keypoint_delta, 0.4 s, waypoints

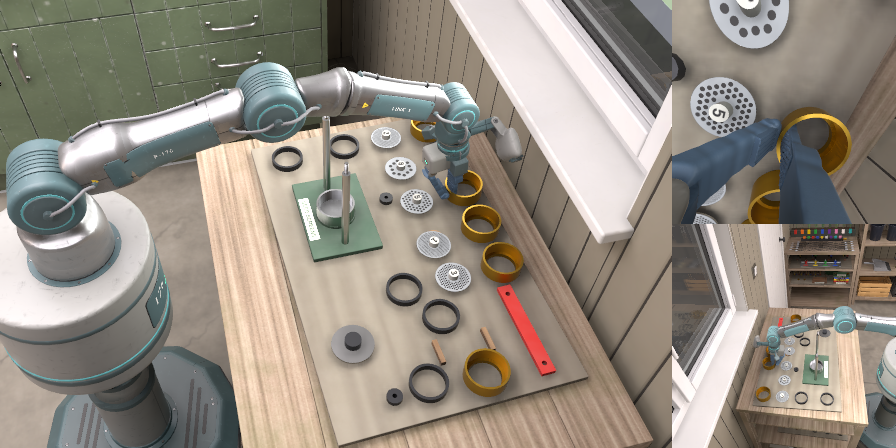R 252 1147 1057, 8 100 3, 94 -9 34, 6. Base. Camera 1182, 0 77 64, 100 0 0

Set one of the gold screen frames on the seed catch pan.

R479459497505499502493500498 B500500500
